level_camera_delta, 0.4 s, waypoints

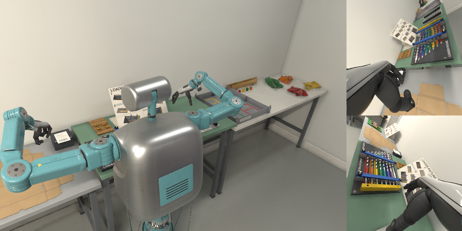R 98 743 1450, -1 100 1, -98 -1 18, 96, tips 15 -12 123, 24 105 124, 6 106 125. L -594 740 973, -1 100 0, -18 -1 -98, 16, tips 17 -25 106, 17 -69 108, 6 -43 74. Base. Camera 970, 3 50 86, 100 -5 0

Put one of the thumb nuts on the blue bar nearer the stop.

R497501501500500500500t500500500i500500501m500500500 L497502502500500500499t500500500i500500500m500500500 B567540501
